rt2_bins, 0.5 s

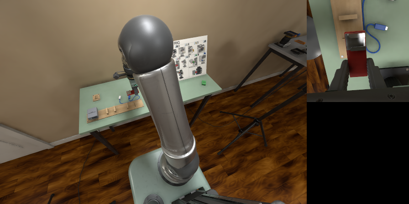R 498 60 120, 0 0 -100, 100 -1 0, 29. Base. Camera 1 124 665, 56 -21 -81, -35 -94 0

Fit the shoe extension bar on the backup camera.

0 154 78 191 128 128 130 255 128 128 128
